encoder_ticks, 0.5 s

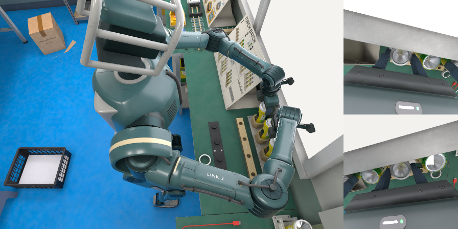R joints 87 24 -101 84 -100 74 -117, 536 -93 169, 17 0 -99, -1 -100 0, 55. L joints 68 21 -72 83 60 -91 56, 538 77 167, 17 0 -98, -2 -100 0, 55. Torso joints 459. Base. Camera 147 -432 1007, -3 52 -86, 100 -5 -7
3042,2323,902,3009,909,2887,722,55,2818,2283,1225,2991,2727,1014,2687,55,459,0,0,2048

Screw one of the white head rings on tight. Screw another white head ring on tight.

3040,2291,904,2983,897,2936,996,52,2826,2304,1216,2991,2775,1055,2407,52,459,0,0,2048
